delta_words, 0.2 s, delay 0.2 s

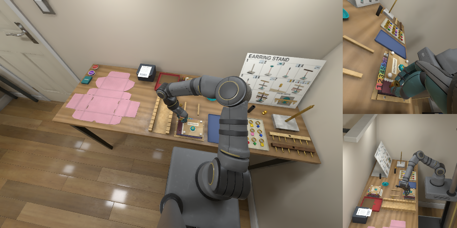R 60 651 347, 0 100 0, 81 0 -59, 14, tips 13 24 104, 17 51 104, 3 49 105. Base. Head 9 60. Camera 708, 0 86 50, 100 0 0

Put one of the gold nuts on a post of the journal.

R right 2 down 5 tipaway 0 close 13t501513496i500492497m500494497 B500500500
